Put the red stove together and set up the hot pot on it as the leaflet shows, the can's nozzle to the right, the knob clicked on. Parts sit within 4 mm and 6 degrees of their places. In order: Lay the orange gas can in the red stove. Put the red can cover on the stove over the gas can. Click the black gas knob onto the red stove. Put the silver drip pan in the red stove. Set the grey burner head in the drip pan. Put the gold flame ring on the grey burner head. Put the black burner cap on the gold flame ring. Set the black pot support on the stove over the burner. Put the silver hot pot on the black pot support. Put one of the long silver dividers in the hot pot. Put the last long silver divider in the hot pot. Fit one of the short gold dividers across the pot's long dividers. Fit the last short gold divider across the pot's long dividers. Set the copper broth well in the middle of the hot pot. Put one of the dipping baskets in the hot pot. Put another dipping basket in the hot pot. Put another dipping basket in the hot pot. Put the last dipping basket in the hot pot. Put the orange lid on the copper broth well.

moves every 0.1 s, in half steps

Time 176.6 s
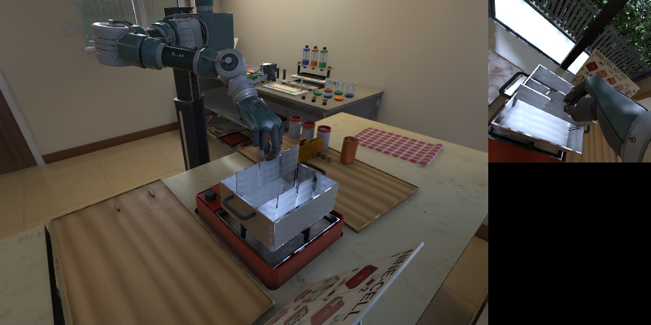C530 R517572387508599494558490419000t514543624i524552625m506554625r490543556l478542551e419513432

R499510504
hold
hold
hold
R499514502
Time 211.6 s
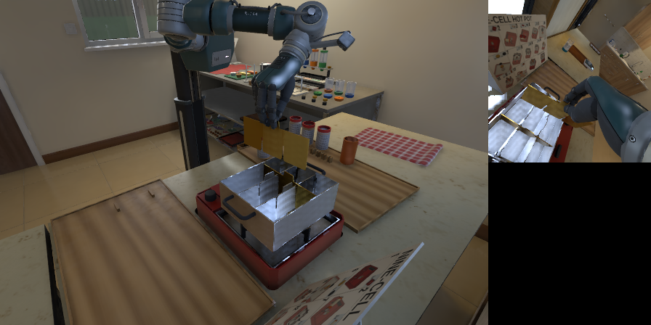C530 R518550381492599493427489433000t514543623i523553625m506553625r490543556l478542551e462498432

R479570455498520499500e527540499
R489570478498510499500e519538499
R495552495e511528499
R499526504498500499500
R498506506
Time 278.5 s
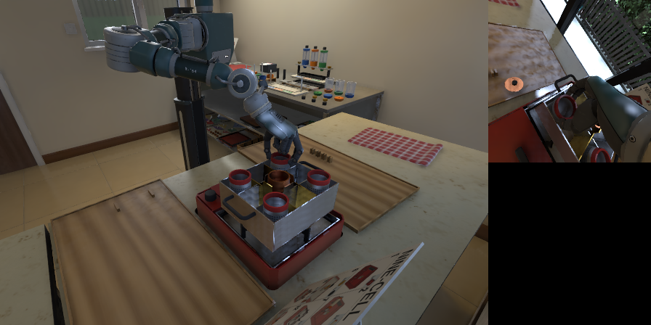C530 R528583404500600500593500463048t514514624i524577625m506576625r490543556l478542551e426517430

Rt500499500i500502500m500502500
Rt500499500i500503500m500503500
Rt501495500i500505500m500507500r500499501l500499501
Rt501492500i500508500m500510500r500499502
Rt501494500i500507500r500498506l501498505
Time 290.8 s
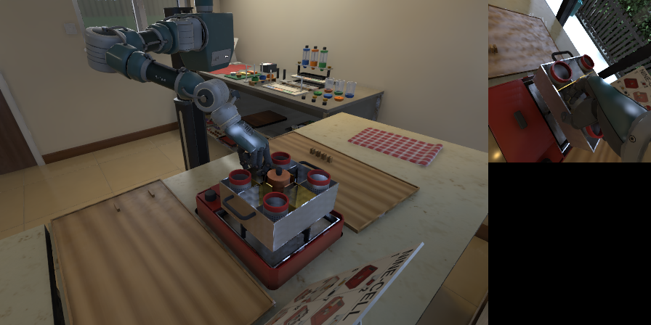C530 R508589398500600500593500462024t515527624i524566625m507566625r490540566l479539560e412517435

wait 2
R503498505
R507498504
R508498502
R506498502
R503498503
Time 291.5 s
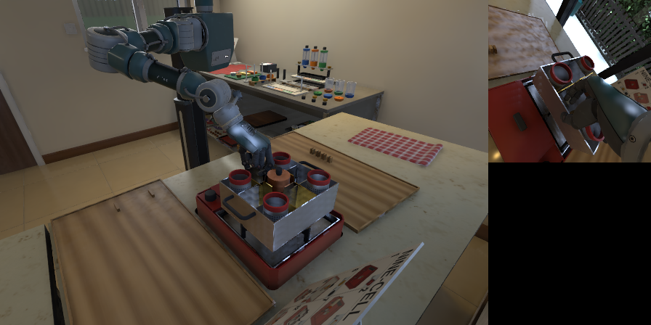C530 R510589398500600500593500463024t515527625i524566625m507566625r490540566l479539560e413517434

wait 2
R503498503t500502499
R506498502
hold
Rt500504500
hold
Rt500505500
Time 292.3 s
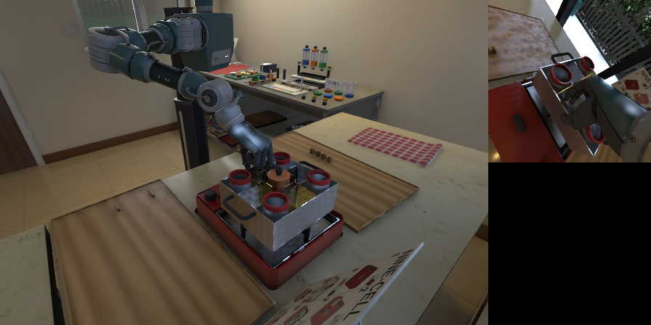C530 R511588398500600500593500462026t515525625i524566625m507566625r490540566l479539560e414517434

Rt500506499
R503500503
R506500502t500506499
Rt500507498
hold
Rt500509498
hold
Rt499510498
R504498501
Rt499511498
hold
Rt499512498
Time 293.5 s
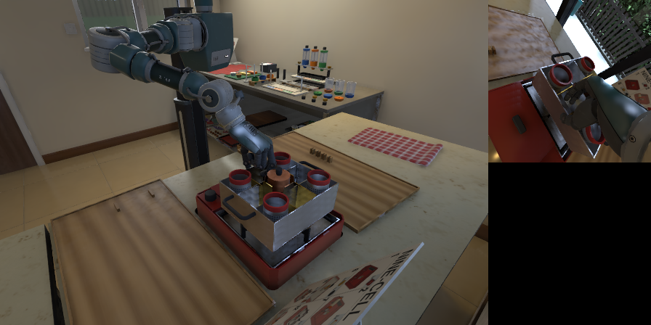C530 R511589398500600500593500462026t515525625i524566625m507566625r490540566l479539560e414517434

hold
Rt499513497
hold
R497498503t499513497
R488494505t499513497
R488476505t499512497
R493456504t499506498i500503500m500503500
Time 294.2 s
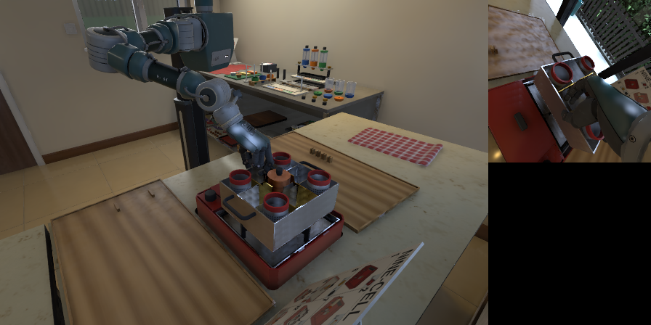C530 R509587398500600500593500463019t516532624i524566625m507566625r490540566l479539560e412517435

R497438503t498497499i500509500m500509500
R497428503t499483501i500514500m500514500
R495412503t500476502i500515500m500515500
R491398504t501480502
R488390505
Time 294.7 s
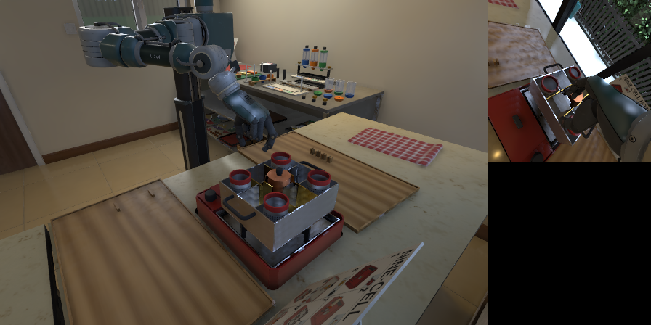C530 R508566398500600500593500463053t514514624i524582625m507583625r490540566l479539560e408514436

R488392505i500502500
R491410504500502500500
R493434502
R495464503
hold
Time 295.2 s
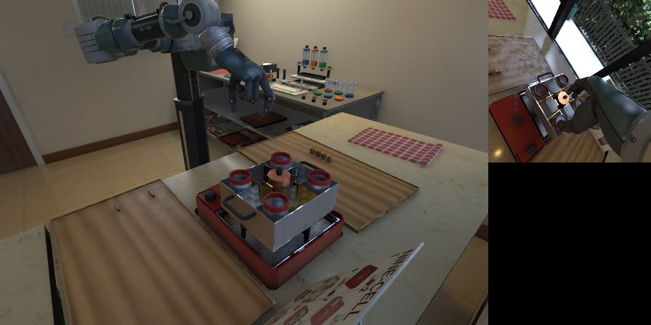C530 R505546399500600500593500462059t515510625i524584625m507584625r490540566l479539560e407513437

hold
hold
hold
hold
hold
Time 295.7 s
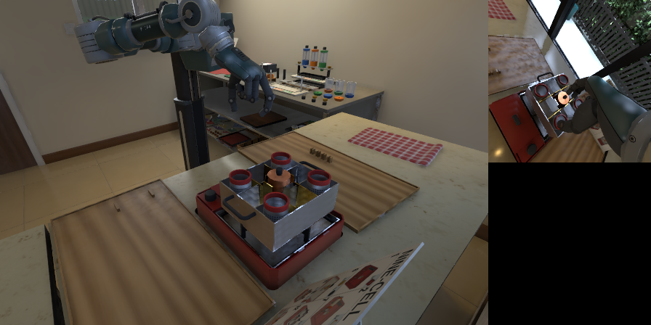C530 R505546399500600500593500462059t515510625i524584625m507584625r490540566l479539560e407513437

hold
hold
hold
hold
hold
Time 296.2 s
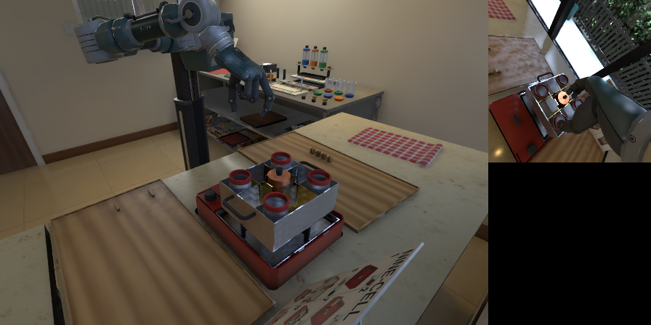C530 R505546399500600500593500462059t515510625i524584625m507584625r490540566l479539560e407513437

done
